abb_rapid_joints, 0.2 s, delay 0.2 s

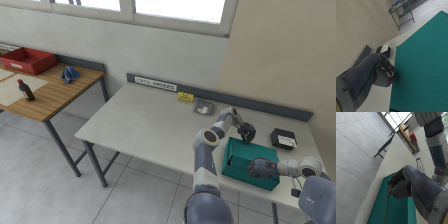R joints 35 58 -65 106 74 -77 -30, 434 -9 160, 18 9 -98, 8 99 11, 3, tips 15 38 124, 21 56 126, 4 56 126, -12 57 122, -31 58 109. L joints 5 88 -107 20 -29 63 112, 683 13 131, -2 -20 -98, -35 92 -18, 4, tips 15 -37 124, 21 -56 126, 4 -56 125, -13 -56 122, -27 -59 109. Torso joints 545. Base. Camera -106 276 923, 72 22 -66, 32 -95 4
T_ROB_R: MoveAbsJ [34.6,57.9,-65.2,106.3,73.9,-76.8,-29.8], vmax, fine, tool0;
T_ROB_R: g_MoveTo 2.9;
T_ROB_R: Set_thumb [15.3,37.7,124.2];
T_ROB_R: Set_index [20.8,55.6,125.5];
T_ROB_R: Set_middle [4.2,55.5,125.7];
T_ROB_R: Set_ring [-12.4,56.7,121.9];
T_ROB_R: Set_little [-31.1,57.6,109.1];
T_ROB_L: MoveAbsJ [5.1,87.9,-107.4,20.2,-28.5,63.0,111.9], vmax, fine, tool0;
T_ROB_L: g_MoveTo 3.6;
T_ROB_L: Set_thumb [15.4,-37.3,124.2];
T_ROB_L: Set_index [21.2,-55.9,125.7];
T_ROB_L: Set_middle [4.0,-56.0,125.1];
T_ROB_L: Set_ring [-12.7,-56.5,121.6];
T_ROB_L: Set_little [-27.3,-58.6,109.0];
Set_torso [545.1];
Set_base [0.0,0.0,0.0];

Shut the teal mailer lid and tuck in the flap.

T_ROB_R: MoveAbsJ [33.7,65.0,-58.9,101.5,83.2,-81.6,-30.6], vmax, fine, tool0;
T_ROB_R: Set_thumb [15.3,37.6,124.3];
T_ROB_R: Set_index [20.6,55.5,125.5];
T_ROB_R: Set_middle [4.2,55.7,125.8];
T_ROB_R: Set_ring [-12.4,57.5,121.9];
T_ROB_R: Set_little [-27.8,57.9,109.0];
T_ROB_L: MoveAbsJ [4.9,87.2,-107.4,19.8,-28.6,62.9,111.3], vmax, fine, tool0;
T_ROB_L: g_MoveTo 11.1;
T_ROB_L: Set_thumb [14.4,-30.3,126.2];
T_ROB_L: Set_index [21.2,-55.5,125.5];
T_ROB_L: Set_middle [4.1,-56.4,124.2];
T_ROB_L: Set_ring [-12.7,-56.7,121.6];
T_ROB_L: Set_little [-27.4,-58.7,109.0];
Set_base [-0.2,0.0,0.0];
